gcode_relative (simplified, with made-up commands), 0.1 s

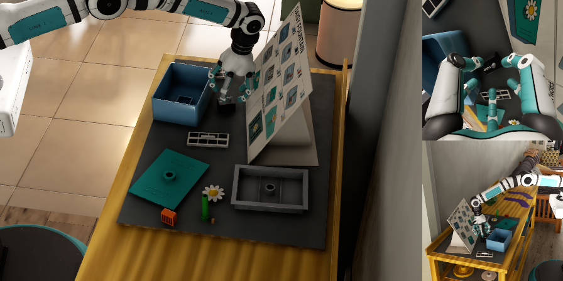R 709 225 89, -18 3 -98, 16 -99 -6, 64, tips 0 -40 147, 38 -12 147, 24 32 147, -24 32 147, -38 -12 147. Base. Camera 587 -1390 1338, 3 75 -67, 100 -4 0

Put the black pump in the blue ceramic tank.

G91 G1 X-2.1 Y1.1 Z-7.9 A0.0 B0.5 C0.0 S64.6
